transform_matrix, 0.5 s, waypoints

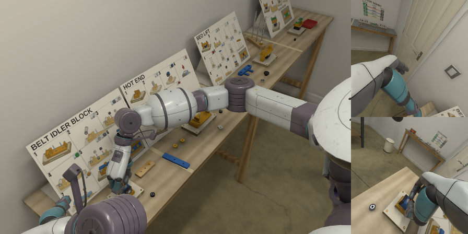R 760 -30 63, -1 0 -100, -1 100 0, 0, tips 24 44 132, 27 71 135, 9 54 87. L 698 344 424, 66 -44 -61, -42 -89 19, 119, tips 21 14 152, 30 -130 154, 6 -130 154. Base. Camera 294 543 1017, 31 -69 -65, -91 -41 0
right matrix: -1.000 -0.013 -0.007 0.760 -0.013 1.000 -0.004 -0.030 0.008 -0.004 -1.000 0.063; gripper: 0.000; thumb: 0.024 0.044 0.132; index: 0.027 0.071 0.135; middle: 0.009 0.054 0.087
left matrix: 0.630 -0.417 0.655 0.698 -0.130 -0.888 -0.440 0.344 0.766 0.192 -0.614 0.424; gripper: 0.119; thumb: 0.021 0.014 0.152; index: 0.030 -0.130 0.154; middle: 0.006 -0.130 0.154
base: 0.000 0.000 0.000

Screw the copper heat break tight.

right matrix: -0.752 0.660 -0.002 0.760 0.660 0.752 -0.002 -0.034 0.000 -0.003 -1.000 0.064; thumb: 0.025 0.054 0.128; index: 0.029 0.062 0.131; middle: 0.009 0.055 0.080
left matrix: 0.630 -0.417 0.656 0.697 -0.130 -0.889 -0.439 0.343 0.766 0.191 -0.614 0.424
